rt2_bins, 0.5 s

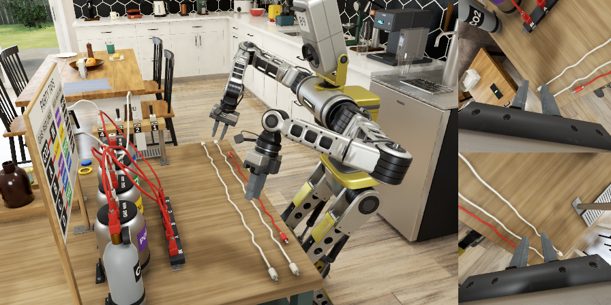R 421 -186 912, 30 -11 -95, 87 -37 32, 25. L 401 382 983, 33 18 -93, -69 -63 -37, 25. Base. Camera 591 1204 1535, -14 -88 -45, -99 16 -2

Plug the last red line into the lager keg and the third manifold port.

0 98 95 105 94 166 164 197 84 101 74 153 181 87 196 128 128 128
